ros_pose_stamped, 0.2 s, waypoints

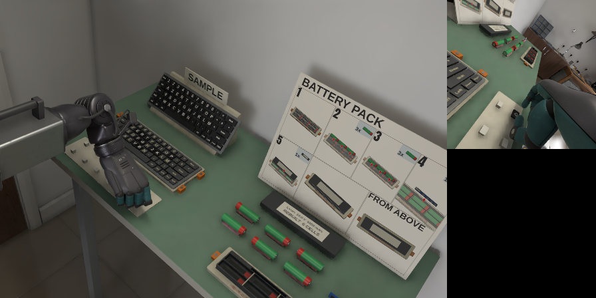R 652 -68 11, 1 2 -100, -5 -100 -2, 4, tips 18 31 104, 18 65 105, 6 36 86, -9 31 78, -18 32 70. Base. Camera 216 -596 811, 61 42 -67, 66 -75 12
pose: {position: {x: 0.6517, y: -0.0678, z: 0.0113}, orientation: {x: -1.000, y: 0.023, z: -0.003, w: 0.008}}
gripper: {position: 0.0043}
thumb: {thumb_x: 0.0180, thumb_y: 0.0312, thumb_z: 0.1042}
index: {index_x: 0.0179, index_y: 0.0647, index_z: 0.1052}
middle: {middle_x: 0.0060, middle_y: 0.0362, middle_z: 0.0861}
ring: {ring_x: -0.0088, ring_y: 0.0314, ring_z: 0.0782}
little: {little_x: -0.0181, little_y: 0.0323, little_z: 0.0703}
base: {forward: 0.0000, left: 0.0000, turn_left: 0.000}

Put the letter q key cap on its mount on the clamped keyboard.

pose: {position: {x: 0.6533, y: -0.0673, z: 0.0065}, orientation: {x: -1.000, y: 0.024, z: -0.002, w: 0.008}}
gripper: {position: 0.0041}
index: {index_x: 0.0178, index_y: 0.0650, index_z: 0.1047}
middle: {middle_x: 0.0059, middle_y: 0.0364, middle_z: 0.0864}
ring: {ring_x: -0.0086, ring_y: 0.0308, ring_z: 0.0767}
little: {little_x: -0.0183, little_y: 0.0319, little_z: 0.0705}
base: {forward: -0.0001, left: 0.0000, turn_left: 0.000}
